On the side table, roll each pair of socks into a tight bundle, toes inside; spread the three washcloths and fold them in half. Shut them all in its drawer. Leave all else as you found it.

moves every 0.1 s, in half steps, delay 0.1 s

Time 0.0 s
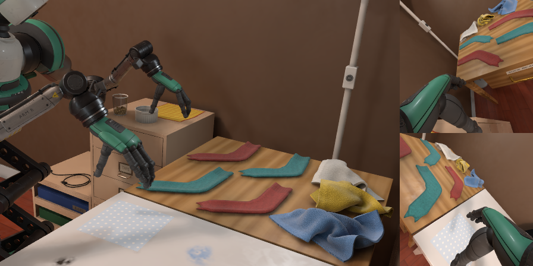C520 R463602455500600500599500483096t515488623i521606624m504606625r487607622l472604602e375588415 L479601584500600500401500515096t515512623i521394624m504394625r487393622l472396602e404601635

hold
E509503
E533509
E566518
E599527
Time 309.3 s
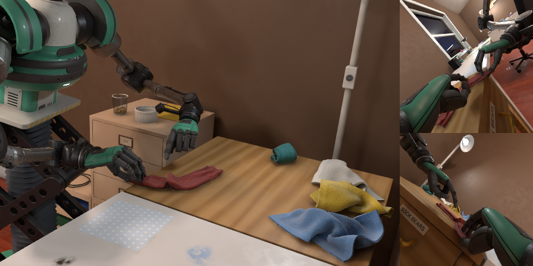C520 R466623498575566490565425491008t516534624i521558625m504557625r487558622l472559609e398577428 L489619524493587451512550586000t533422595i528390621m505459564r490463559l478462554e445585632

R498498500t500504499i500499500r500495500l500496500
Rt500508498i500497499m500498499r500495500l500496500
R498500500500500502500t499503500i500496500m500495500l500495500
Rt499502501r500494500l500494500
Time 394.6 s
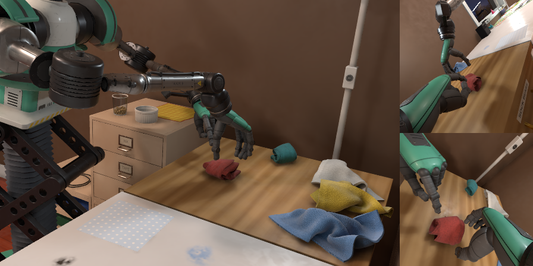C520 R524605505497600494586506550060t515510625i521585626m504585625r488584622l473586609e440547440 L513611543514593467467536587000t533422595i528391621m505459564r490463559l478462554e448570644

R492486453506530489500t500502500i500499500m500499500l500499500 L517484494511522502500
R494488452506530489500t500507499i500496499m500497499e468494466 L517482494511522502500
R494488452506530489500t499500500i500501500m500499500r500498500l500498500e469494468 L519482494509522502500
R494486454506530489500t500504500i500498500m500498500 L519484494509522502500
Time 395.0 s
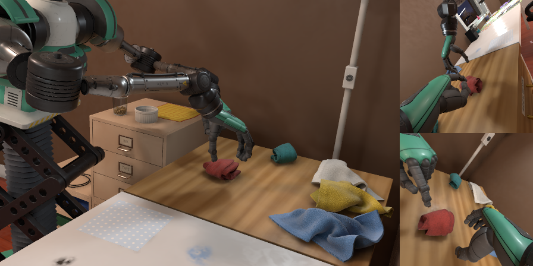C520 R523602495505600499595496530053t515514624i521582625m504582625r487583622l473585609e433546432 L516608542508596472482529594000t533422595i528391621m505459564r490463559l478462554e455571638

R495488454506530489500t500499500m500498500r500498500l500498500 L517484494509522502500
R494486454506530489500t500504500i500497500m500499500 L517482494509520502500
R494486454506530489500t500499500m500498500r500498500 L519482494511520502500
R494486454506530489500t500503500i500498500m500499500l500499500 L519482494511522502500
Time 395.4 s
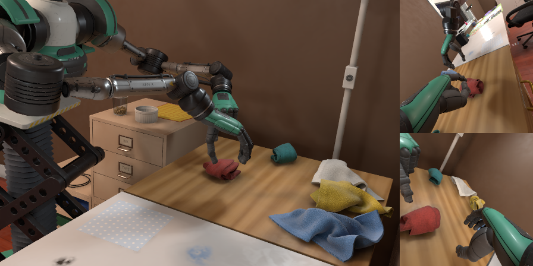C520 R522599485514599501599486507050t515516624i521581626m504581625r488581622l473583609e426547427 L520604541502597478497522597000t533422595i528391621m505459564r490463559l478462554e462570631

R495490456506528489500t500498500i500499500m500499500 L517484494509522502500
R496494472503516493500t500499500 L509490496
L502496500502504500500
hold
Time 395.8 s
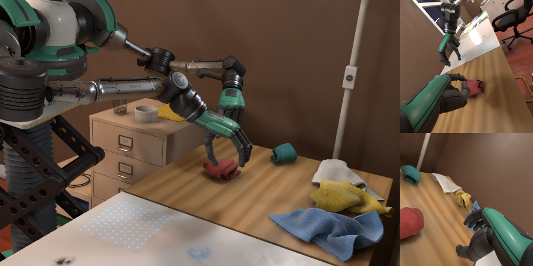C520 R522598477520598502598480491050t515515624i521579626m504580625r488580622l473582609e422548425 L523602540498598482508518598000t533422595i528391621m505459564r490463559l478462554e466569625

R500498502500500500500
hold
Lt499507508i499500501m500501504r500500501
L500498500t497523521i496503502m500501522r500503514l501503505
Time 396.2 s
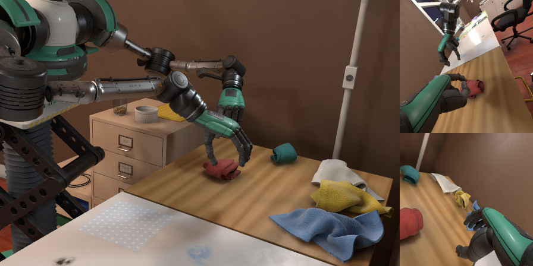C520 R522597477520598502598480491050t515515624i521579626m504580625r488580622l473582609e422548425 L523602540498598483509517598000t533422595i528391621m505460564r490463559l478462554e466569625

Lt491558531i494505503m500474552r498491545l501502528
Lt485577521i494504502m499441554r497454560l498479550
Lt486564507i496504502m499443535r496436546l491442544
Lt490536497i498501501r498442517l491435519
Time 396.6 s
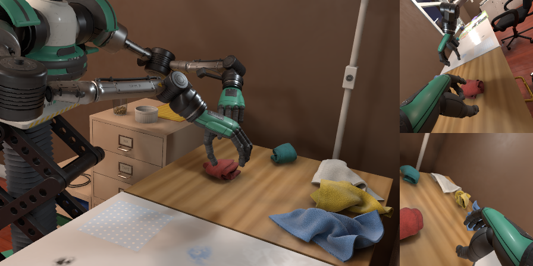C520 R522597477520598502598480491050t515515624i521579626m504580625r488580622l473582609e422548425 L523602540498598483509517598079t519497627i521395624m504412625r487425622l475442606e466569625

Lt496515496i500499500m500483500r501470500l498459499
Lm500489499r501487498l501482494
Ll501493497
Ll500495498
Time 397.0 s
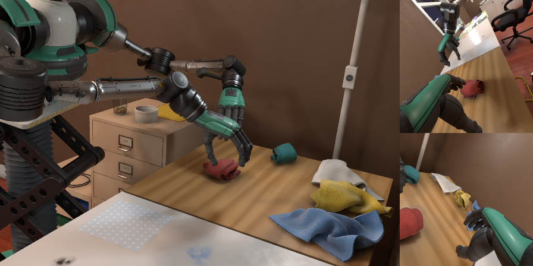C520 R522597477520598502598480491050t515515624i521579626m504580625r488580622l473582609e422548425 L523602540498598483509517598096t516512623i521394624m504394625r488394622l472397603e466569625

hold
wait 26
L500504480504510499500t499490501i500505501m500506500r500505500l500505503
L498506460508520498500t499484501i500511501m500512500r500511500l500509505
L497506447509526496500t500484501i500512501m500513500r500511499l500510505
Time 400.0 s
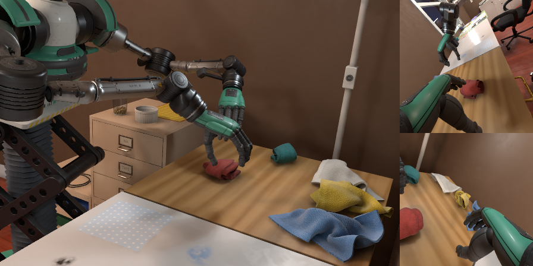C520 R522597478520598501598480491050t515515624i521579626m504580625r488580622l473582609e422548425 L523602538498599484513516598094t515506624i521398625m504397625r488397622l472400605e469569620

L498506449509526496500t500487500i500512500m500513500r500510499l500510504
L496506452509524496500t500494500i500512500m500512500r500511500l500510502
L496506452509524496500t500504500i500501500m500501500r500502500l500498499
L498506451507526496500m500496500
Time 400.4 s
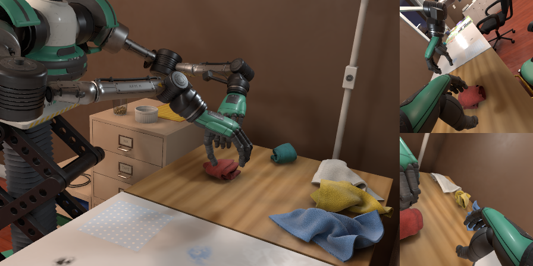C520 R522597477520598501598480491050t515515624i521579626m504580625r488580622l473582609e422548425 L522604528498600491530509595065t515492624i521412625m504412625r488409621l472412610e474568611

L498508451507526496500t500502500i500498500m500498500r500499500l500495498
L496508450509524496500t500504500i500496500m500495500r500496500l500493498
L496508454509522496500t500503500m500497500r500497500
L498514472505514497500t500509500i500491500m500491500r500492500l499491496
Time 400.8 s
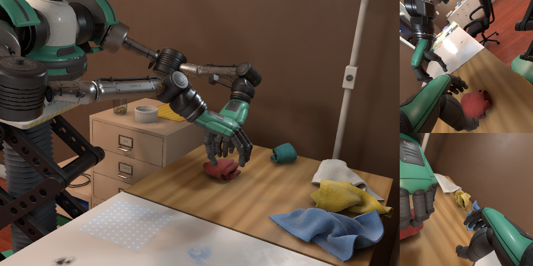C520 R522597477520598501598480491050t515515624i521579626m504580625r488580622l473582609e422548425 L522606517499600499549502587075t515498624i521409626m504408625r488408622l473409609e478564592

L500520492t500508500i500492500m500492500r500492500l499493497
L498526502l499493497
L498528502m500498500r500498500
L500526500
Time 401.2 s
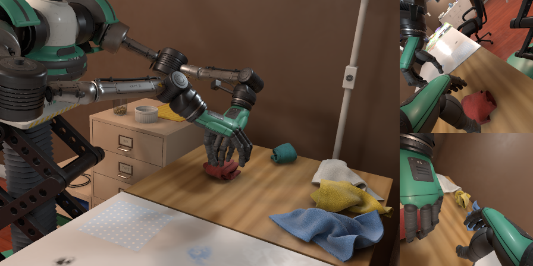C520 R522597477520598502598480491050t515515624i521579626m504580625r488580622l473582609e422548425 L522610515500600500553500585092t515506624i521400626m504400625r488400622l473403606e478564590

L500526498t500499500
L500526500i500501500
L500524502
L500514500
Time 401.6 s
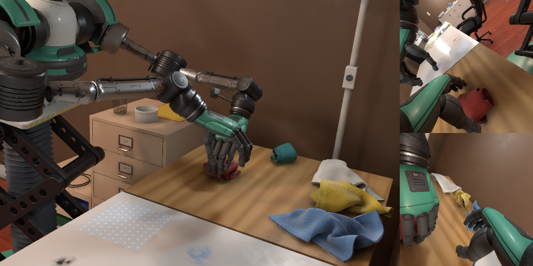C520 R522597477520598502598480491050t515515624i521579626m504580625r488580622l473582609e422548425 L522616514500600500553500585091t515506624i521400626m504400625r488399622l472400605e477566589

hold
hold
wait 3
L500498502
hold
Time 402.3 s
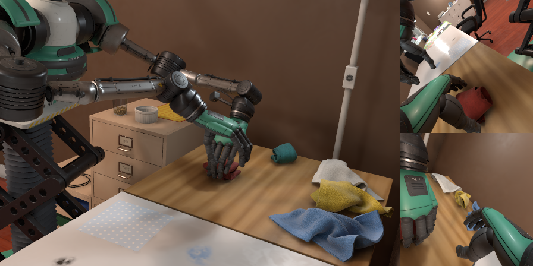C520 R522597477520598502598480491050t515515624i521579626m504580625r488580622l473582609e422548425 L522618514500600500552500585091t515506624i521401626m504400625r488399622l472400605e477567589

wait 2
Lt500498500i500502500m500503500r500503500l500502501
Li499500500m500501500
hold
Lt500499500i500499500m500501500
Li500501500r500503500l500502501
Lt500498500m500502500r500502500l500501500
L500498500t500498500i500504500m500503500r500502500l500502501
Lt500499500i500499500m500501500r500502500l500502501
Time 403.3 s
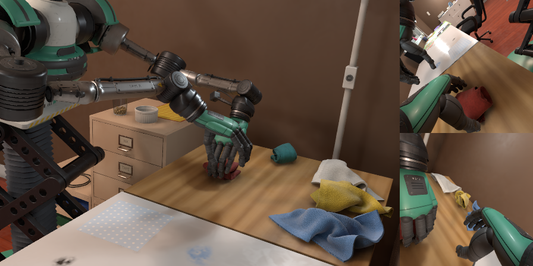C520 R522597477520598502598480491050t515515624i521579626m504580625r488580622l473582609e422548425 L522618515500600500552500585084t515502625i521403626m504403625r488404622l472403606e477567589

Lt500499500i500499500m500501500r500504500l500503502
Li500501500m500501500r499500500l501500500
Li500501500r500502500l500502501
Lt500499500
Lt500499500i500500499m500502500r500501500l500501500
